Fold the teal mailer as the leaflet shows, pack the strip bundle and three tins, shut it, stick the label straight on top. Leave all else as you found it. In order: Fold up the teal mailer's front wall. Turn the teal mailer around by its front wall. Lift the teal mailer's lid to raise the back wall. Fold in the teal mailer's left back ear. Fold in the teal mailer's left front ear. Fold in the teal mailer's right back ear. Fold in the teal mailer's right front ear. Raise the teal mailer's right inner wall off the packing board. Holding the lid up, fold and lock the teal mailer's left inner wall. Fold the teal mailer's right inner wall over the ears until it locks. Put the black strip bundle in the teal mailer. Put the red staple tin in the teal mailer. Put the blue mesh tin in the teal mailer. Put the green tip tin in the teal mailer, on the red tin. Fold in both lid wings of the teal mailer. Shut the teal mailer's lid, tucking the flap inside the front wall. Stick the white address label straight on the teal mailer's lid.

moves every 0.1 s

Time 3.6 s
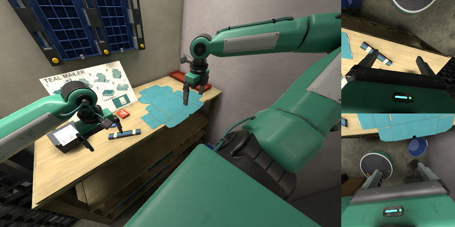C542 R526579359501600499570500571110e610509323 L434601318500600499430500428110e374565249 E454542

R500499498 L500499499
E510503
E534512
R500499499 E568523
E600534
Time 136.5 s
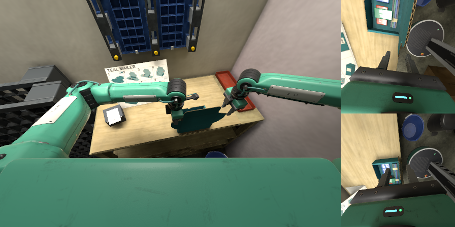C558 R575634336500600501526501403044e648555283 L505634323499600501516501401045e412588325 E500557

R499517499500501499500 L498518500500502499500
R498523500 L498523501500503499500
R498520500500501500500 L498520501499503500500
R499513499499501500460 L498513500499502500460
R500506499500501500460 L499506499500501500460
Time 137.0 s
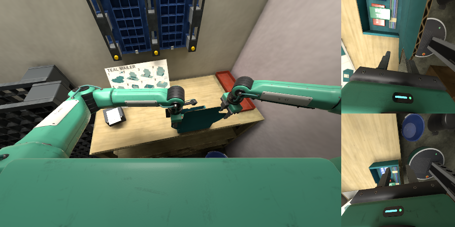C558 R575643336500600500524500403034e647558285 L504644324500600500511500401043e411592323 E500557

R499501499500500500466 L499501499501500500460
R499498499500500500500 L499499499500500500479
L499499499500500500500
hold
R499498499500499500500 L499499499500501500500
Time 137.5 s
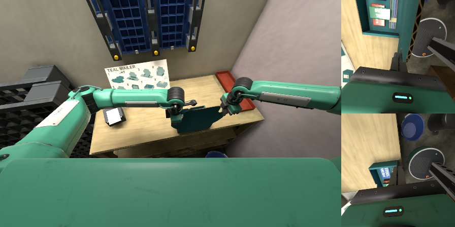C558 R575644336500600500524500403002e646559285 L504644324500600500511500401002e411593323 E500557

R498498501500493500500 L499499501500507500500
R496498503500485500500 L499498504500515500500
R495498506500476500500e494495510 L500498507500524500500
R493498508500469500500e492497512 L501498509500530500500
R492498509500466500500e491499513 L503499510500533500500
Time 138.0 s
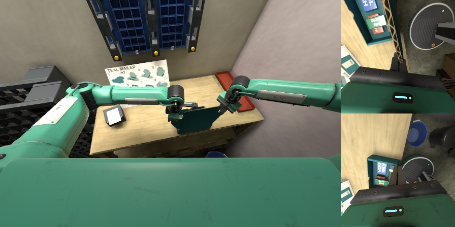C558 R573645340500600500559500419002e645558288 L505645327500600500473500404002e411589324 E500557

R491498508500466500500e491499513 L504499510500533500500
R489498507500466500500e491499513 L505499509500534500500
R489498506501466500500e492497512 L506498509501534500500
R488498504501467500500 L507499507501533500500
R488497503500467500500 L508498507500533500500
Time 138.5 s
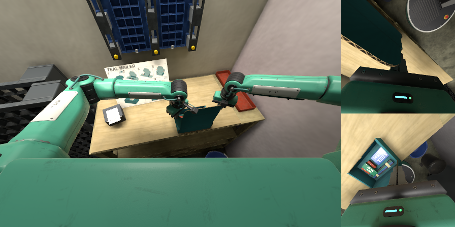C558 R568643344500600500595500470002e641555294 L508643333500600500421500438002e414582328 E500557

R487498503499467500500 L509499507499533500500
R487500502498467500500 L509500506498532499500
R487502505492470500500 L507503509492529497500
R488505510485475499500 L504506514485524495500
R491510517477485497500 L499512519477514493500
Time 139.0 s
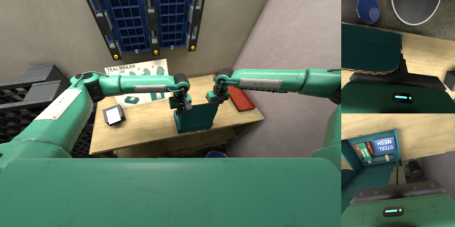C558 R562645348503599483598501521002e632556304 L512645339503598483401501484002e419581329 E500557

R494515521472495495500 L495517521471505493500
R495519521469499494500 L494521520469502494500
R496520518470499494500 L495522517469501494500
R497516512476500496500e442528527 L496519512475500495500
R498512508482500497524 L496515506482500496500
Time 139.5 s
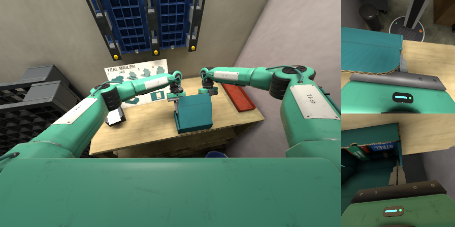C558 R560656356512576436597504522002e603570322 L511656348512576436401503485002e431593325 E500557

R499505503491500498500 L497508501490500498500
L498504498
R500499499
R499499499
R498495503
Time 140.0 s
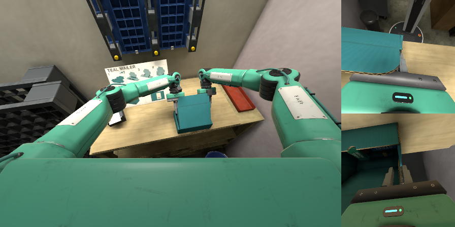C558 R560658358513572432597504522026e597574325 L511658349513572432401503485002e436595325 E500557

R498489508
R500480516501502499500
R505473521503504497487
R519471517509510493500
R531473509516518489500
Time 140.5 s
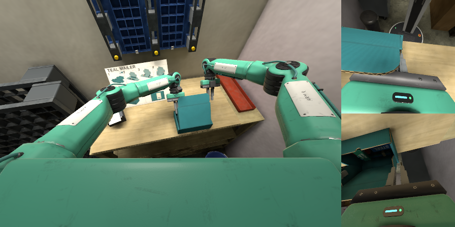C558 R566646367511577438599494511013e598567325 L511658348513572432401503485002e436595325 E500557

R527472495520524488500
R512469483523528488500e553462473 Le504501500
R497470478523532488500
R487474478521534490540
R475484481518536492540
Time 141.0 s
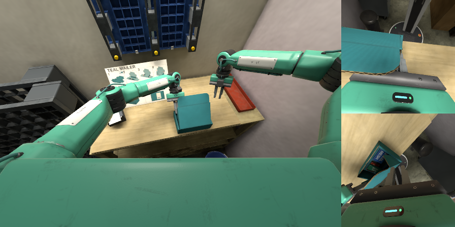C558 R567632359503595469585481451028e623549312 L511658349513572432401503485002e435595325 E500557

R465492483515538494540 L499499499
R460497483514539496521
R460497484514539496500e497492502
R462498486513537497500e489490508
R464501489512534497500
